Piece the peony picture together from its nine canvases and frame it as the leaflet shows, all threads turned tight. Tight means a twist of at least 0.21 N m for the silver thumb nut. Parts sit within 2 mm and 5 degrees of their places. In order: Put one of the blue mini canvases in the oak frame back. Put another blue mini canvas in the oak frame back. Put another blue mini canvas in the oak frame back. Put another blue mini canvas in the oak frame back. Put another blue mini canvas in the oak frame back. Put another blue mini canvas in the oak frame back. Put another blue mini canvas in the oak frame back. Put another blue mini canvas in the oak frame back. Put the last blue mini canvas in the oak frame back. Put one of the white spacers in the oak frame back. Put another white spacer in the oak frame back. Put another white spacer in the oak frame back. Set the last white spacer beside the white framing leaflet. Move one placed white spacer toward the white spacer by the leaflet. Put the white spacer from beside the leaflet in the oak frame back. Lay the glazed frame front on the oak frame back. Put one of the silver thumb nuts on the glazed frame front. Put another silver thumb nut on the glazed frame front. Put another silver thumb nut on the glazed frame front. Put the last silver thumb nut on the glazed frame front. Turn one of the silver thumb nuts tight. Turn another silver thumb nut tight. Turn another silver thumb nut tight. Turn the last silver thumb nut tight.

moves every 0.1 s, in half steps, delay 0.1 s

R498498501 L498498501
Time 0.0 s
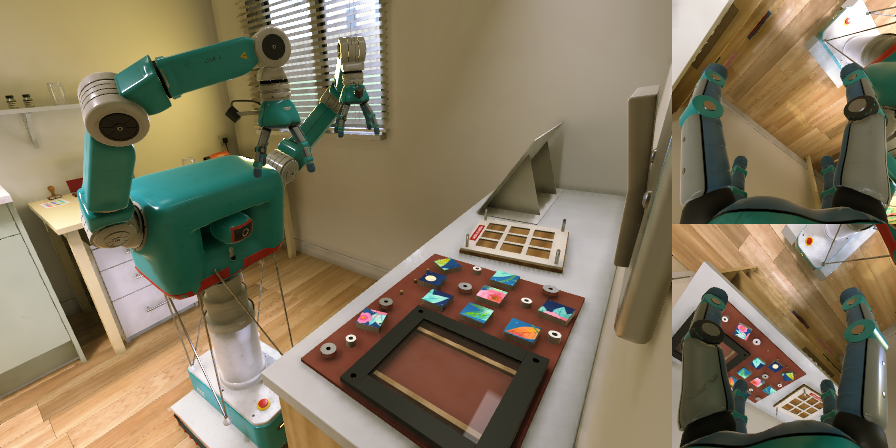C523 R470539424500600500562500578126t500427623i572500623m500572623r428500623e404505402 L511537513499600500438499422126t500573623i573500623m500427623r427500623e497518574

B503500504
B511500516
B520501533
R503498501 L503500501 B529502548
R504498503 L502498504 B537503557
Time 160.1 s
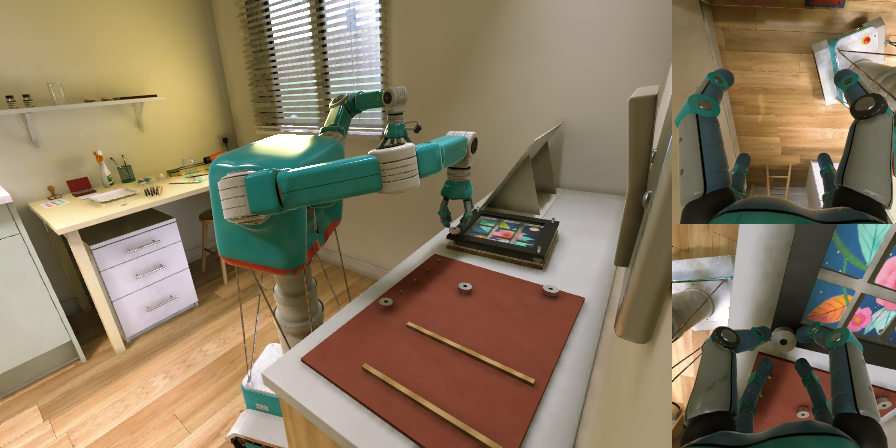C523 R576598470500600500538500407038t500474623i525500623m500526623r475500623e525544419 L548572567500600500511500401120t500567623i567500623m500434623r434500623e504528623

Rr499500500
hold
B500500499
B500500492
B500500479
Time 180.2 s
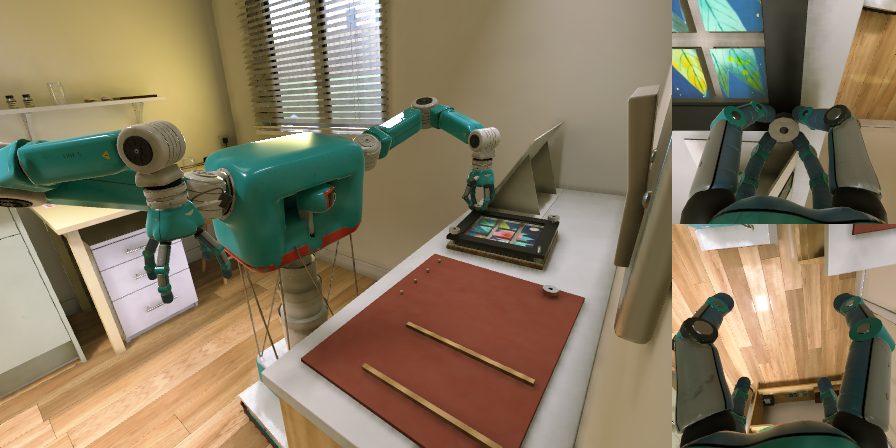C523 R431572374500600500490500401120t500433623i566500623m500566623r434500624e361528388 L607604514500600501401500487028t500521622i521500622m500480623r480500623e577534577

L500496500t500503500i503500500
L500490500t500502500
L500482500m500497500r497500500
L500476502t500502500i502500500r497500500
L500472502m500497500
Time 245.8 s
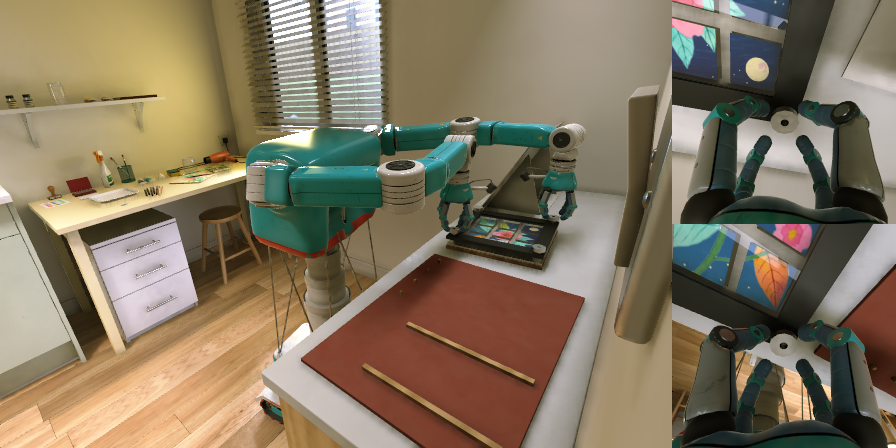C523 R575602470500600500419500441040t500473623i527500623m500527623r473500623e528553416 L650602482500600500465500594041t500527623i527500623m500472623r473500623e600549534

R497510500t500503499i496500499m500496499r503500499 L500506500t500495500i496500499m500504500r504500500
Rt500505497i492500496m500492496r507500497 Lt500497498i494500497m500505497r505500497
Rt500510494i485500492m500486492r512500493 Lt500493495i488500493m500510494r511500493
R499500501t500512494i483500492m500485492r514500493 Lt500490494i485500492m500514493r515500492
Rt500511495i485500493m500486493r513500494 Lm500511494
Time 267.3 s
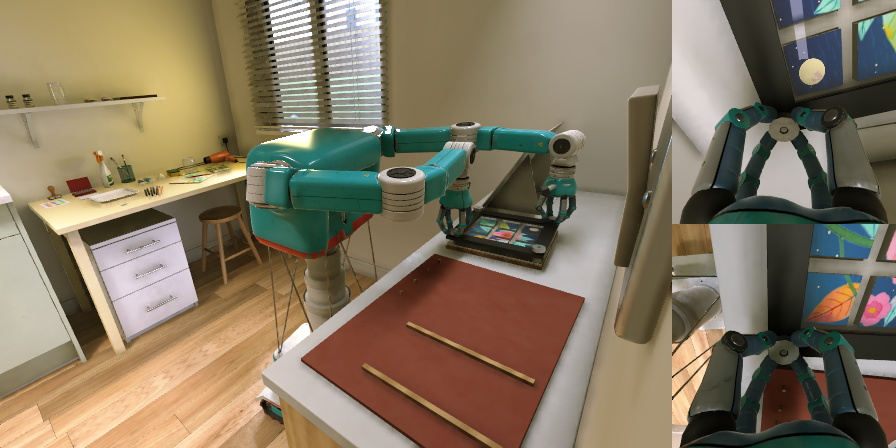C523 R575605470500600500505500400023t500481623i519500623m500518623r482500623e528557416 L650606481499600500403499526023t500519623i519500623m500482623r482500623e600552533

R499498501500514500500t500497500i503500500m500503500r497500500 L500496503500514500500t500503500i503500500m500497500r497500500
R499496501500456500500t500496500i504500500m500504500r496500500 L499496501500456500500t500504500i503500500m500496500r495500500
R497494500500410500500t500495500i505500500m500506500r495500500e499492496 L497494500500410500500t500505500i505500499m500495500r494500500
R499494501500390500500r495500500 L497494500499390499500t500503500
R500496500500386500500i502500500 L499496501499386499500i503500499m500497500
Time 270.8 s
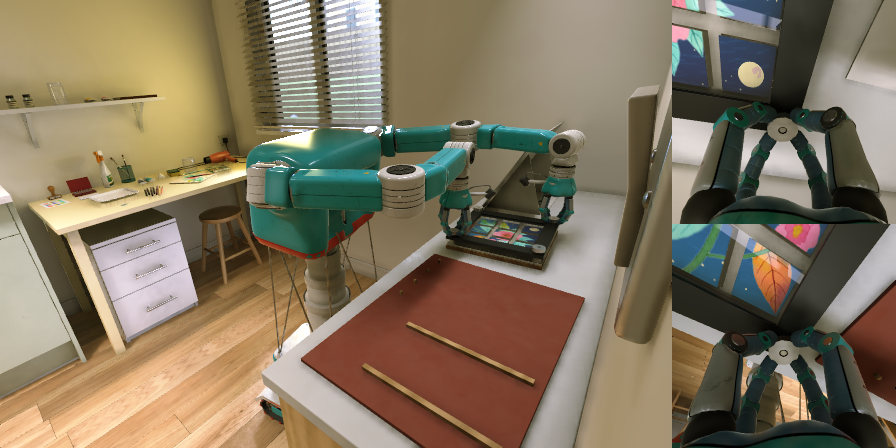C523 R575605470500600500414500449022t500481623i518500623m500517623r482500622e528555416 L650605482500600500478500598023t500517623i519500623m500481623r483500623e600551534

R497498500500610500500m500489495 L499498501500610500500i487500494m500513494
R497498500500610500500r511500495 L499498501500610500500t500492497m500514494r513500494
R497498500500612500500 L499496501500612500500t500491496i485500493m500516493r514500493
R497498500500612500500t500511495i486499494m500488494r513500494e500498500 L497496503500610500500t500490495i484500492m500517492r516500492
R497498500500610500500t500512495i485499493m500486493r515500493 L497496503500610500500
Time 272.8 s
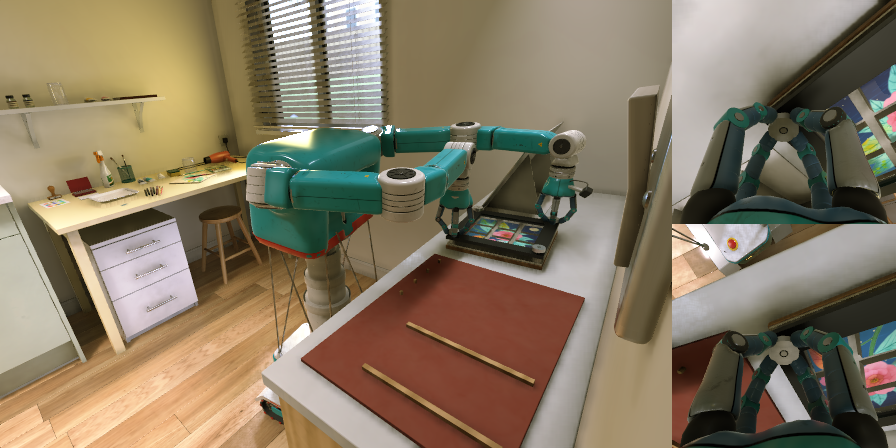C523 R575606470500600500593500464022t500482623i518500623m500518623r482500623e528557416 L649606481499600500438500422022t500518623i518500623m500482623r482500623e600552534

hold
L501496501500502500500
hold
hold
L501496501499526499500
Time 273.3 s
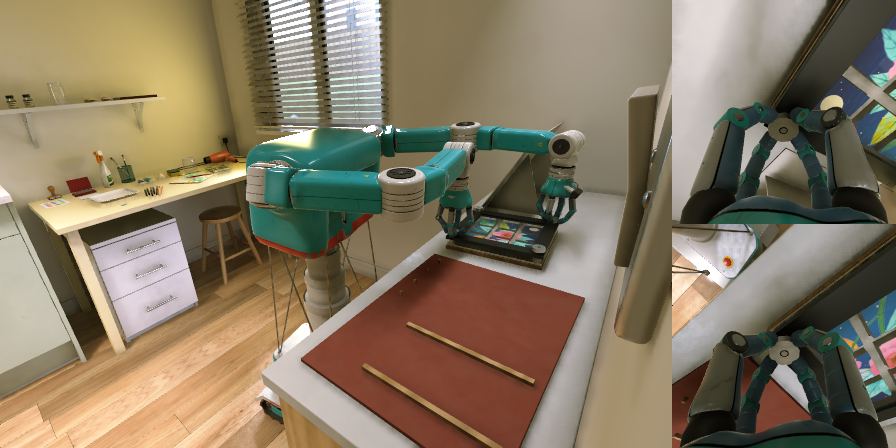C523 R575606470500600500584500446022t500482623i518500623m500518623r482500623e528557416 L649606481500600501423500437022t500518623i518500623m500482623r482500623e600552533

L501496501499550499500
L501496501500558500500
L501496501500556500500
L501496501499536499500
L501496501500514497500i485500493m500515492r516500491
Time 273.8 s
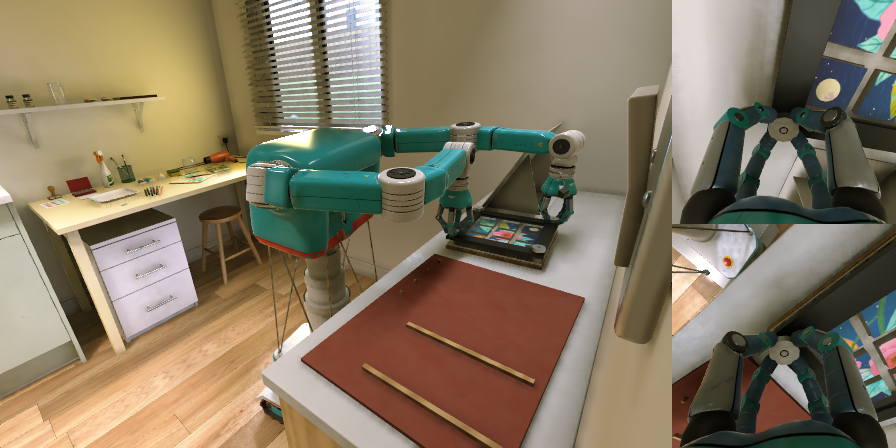C523 R575606470500600500584500446022t500482623i518500623m500518623r482500623e528557416 L649606482499600500404500471022t500518623i518500623m500482623r482500623e600552533

hold
hold
Rt500506497i491500496m500491496r508500496 L501494501t500494497i492500497m500507497r509500496
Rt500501500i499500500m500499500r501500500 Lt500499500i499500500m500500501r500500501
Rt500498500i501500500m500501500r499500500 Lt500501500i501500500m500498500r499500500
R499494501t500497500i502500500m500502500r497500500 L499492501t500502500i503500500m500497500r498500500
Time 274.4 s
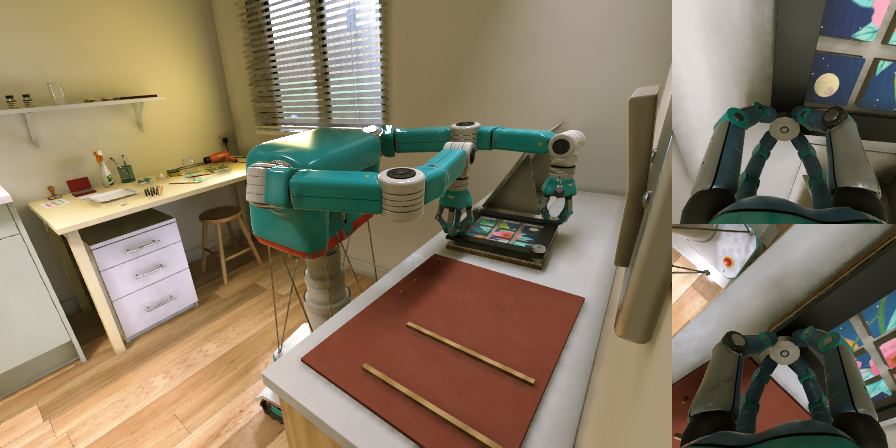C523 R575606470500600500584500446024t500482623i519500623m500519623r482500623e528557416 L650606482500600500403500477024t500519623i519500623m500482623r481500623e600552534

R499492501t500496500i503500500m500503500r496500500 L499492501t500503499i504500499m500496499r497500499
R499488501t500493500i507500499m500507499r492500500 L499486501t500506500i507500500m500494500r493500500
R499472501m500506499r494500500 L499470501t500506499i505500500m500494500r494500500
R497452500t500498499i503500499m500503499r497500500 L499452501t500504500i504500500
R496430499t500492500i509500500m500509500r492500500 L496430501t500510500i510500500m500489500r489500500
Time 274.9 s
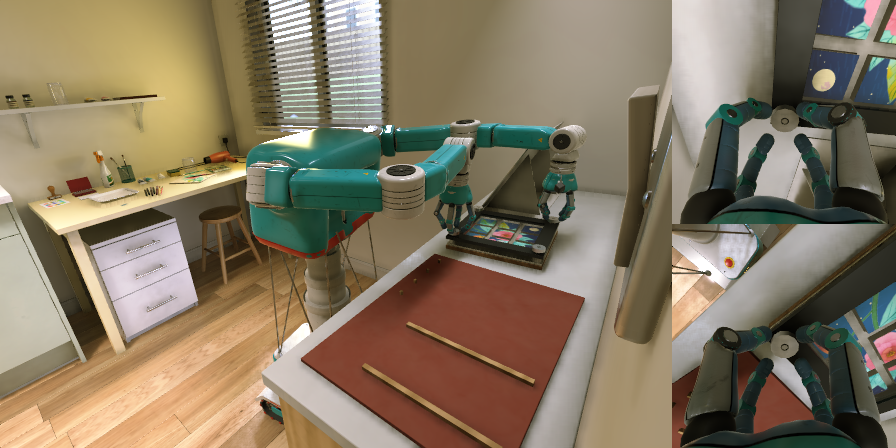C523 R575601470500600500584500446038t500474623i526500623m500526623r474500623e528555416 L650601482501600500403501477038t500526623i525500623m500475623r475500623e600550534

R494412497t500484500i516500500m500516500r484500500 L493410504t500515500i516500500m500484500r484500500
R489400491e494440497 L490400513t500513500
R480398483499500501500i510500500m500510500 L484398521
R465408470e470414470 L470408538i504500500
R449426457e458420449 L456424552
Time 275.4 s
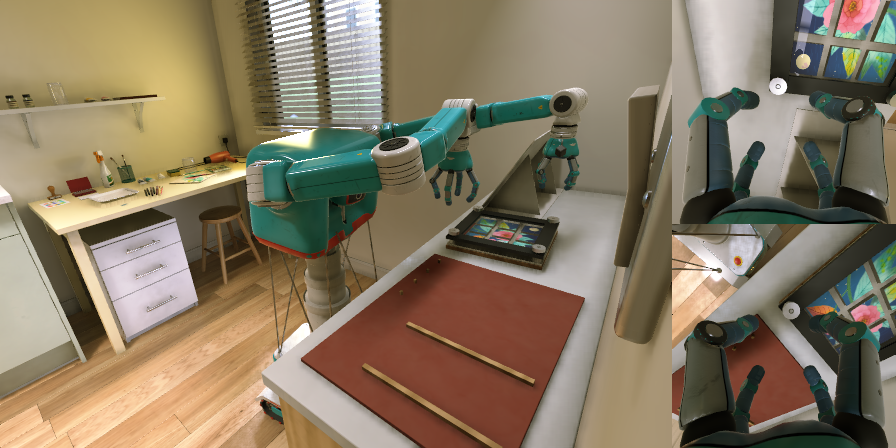C523 R571577467500600500584500446069t500459623i541500623m500541623r459500623e527542415 L647577485501600500403501477068t500541623i541500623m500460623r459500623e599538536

R438456446e452458432 L448456566
R435484440e454496425 L445484569499500501500
R445498448e462506439 L455500559
R459496465 L467498544
R477496483 L480496523
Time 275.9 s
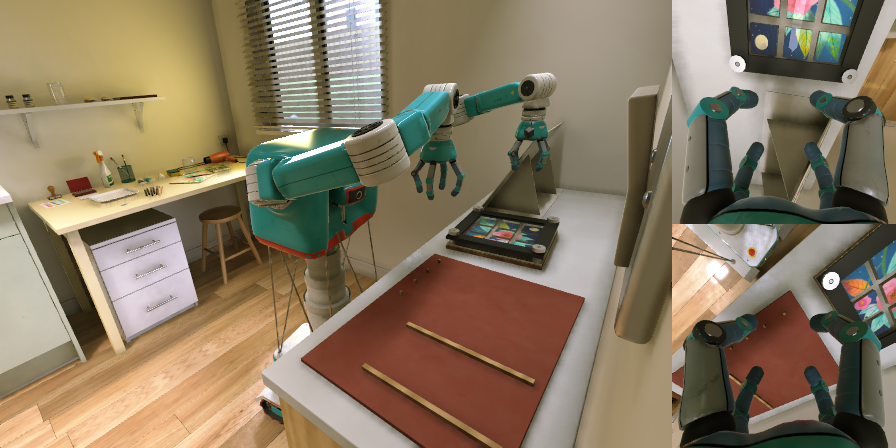C523 R556569453500600500584500446070t500458623i541500623m500542623r458500623e515531399 L635569502501600500403501477069t500541623i541500623m500459623r459500623e602533562

hold
L499500501
R499498501
hold
hold
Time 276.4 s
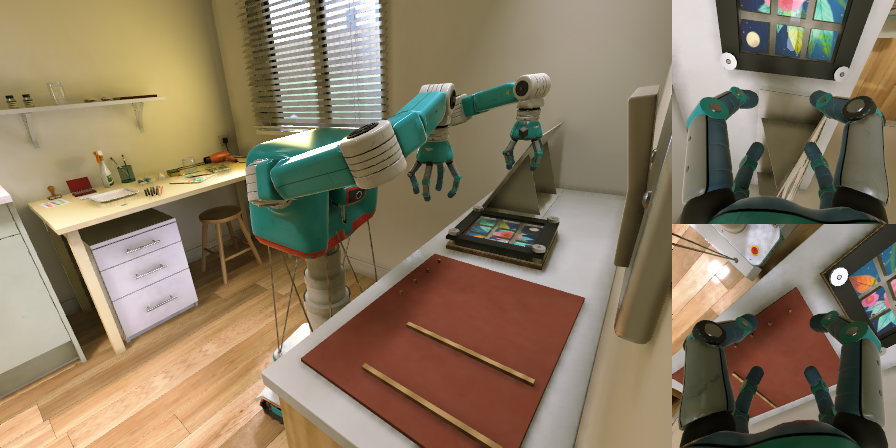C523 R554569452500600500584500446070t500458623i541500623m500542623r458500623e513532396 L633569504500600500403500477069t500541623i541500623m500459623r459500623e602533566

hold
hold
hold
hold
hold
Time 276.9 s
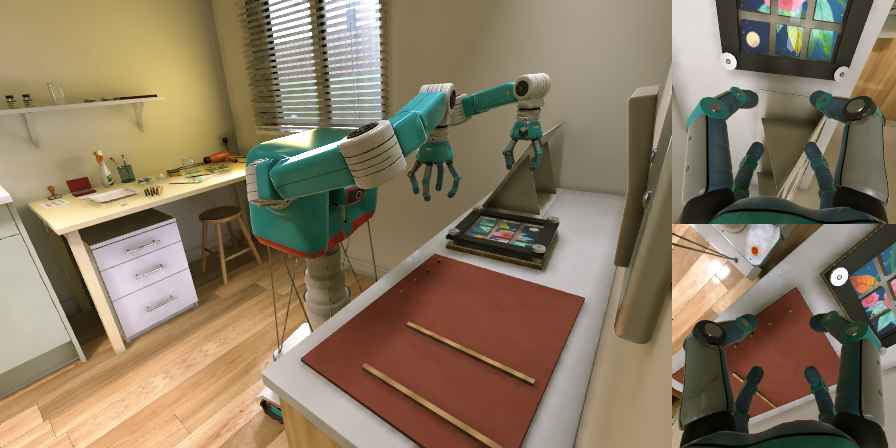C523 R554569452500600500584500446070t500458623i541500623m500542623r458500623e513532396 L633569504500600500403500477069t500541623i541500623m500459623r459500623e602533566

hold
hold
hold
hold
hold
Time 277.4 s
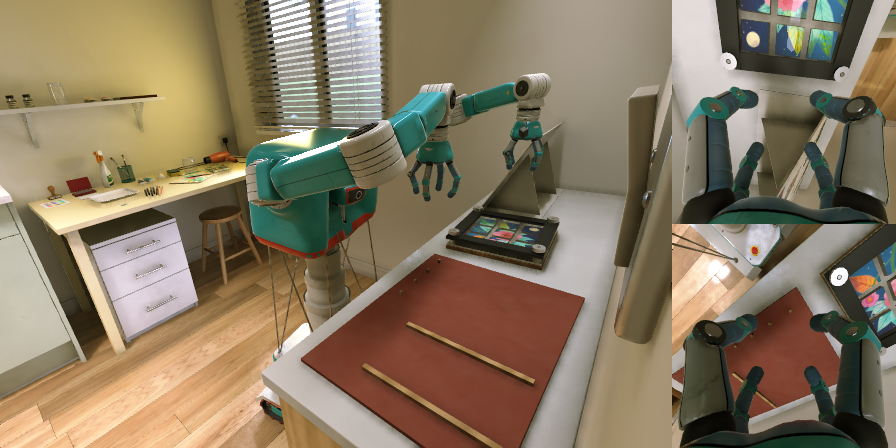C523 R554569452500600500584500446070t500458623i541500623m500542623r458500623e513532396 L633569504500600500403500477069t500541623i541500623m500459623r459500623e602533566

done
